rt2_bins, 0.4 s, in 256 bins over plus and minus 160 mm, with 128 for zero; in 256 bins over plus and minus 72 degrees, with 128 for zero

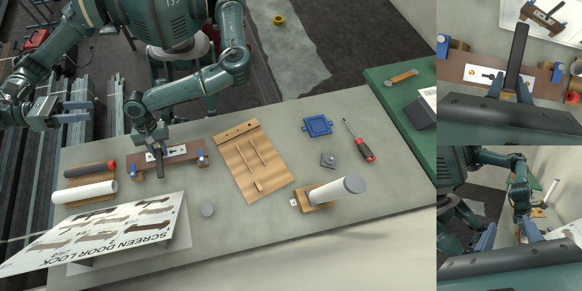R 432 -202 266, -20 94 -29, 87 31 38, 56. L 508 -40 85, 37 7 -93, 16 -99 -1, 27. Base. Camera 765 180 740, -39 -1 -92, 5 100 -3

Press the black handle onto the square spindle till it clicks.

0 128 128 128 128 128 128 126 128 128 131 128 128 128 152 128 128 128
